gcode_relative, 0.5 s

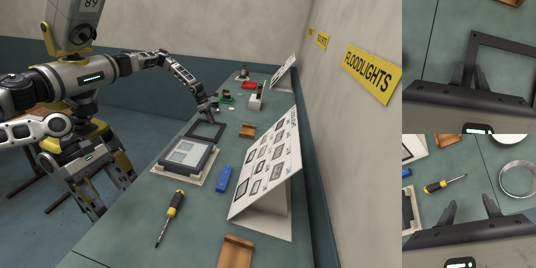R 435 -280 144, 57 0 -82, 0 -100 0, 60. L 425 486 18, 48 5 -87, 10 -100 0, 24. Base. Camera 804 -547 566, -34 79 -50, 91 42 4

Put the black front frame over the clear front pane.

T2 G91 G1 X0.6 Y-4.9 Z29.5 A0.0 B0.0 C0.0 S0.0
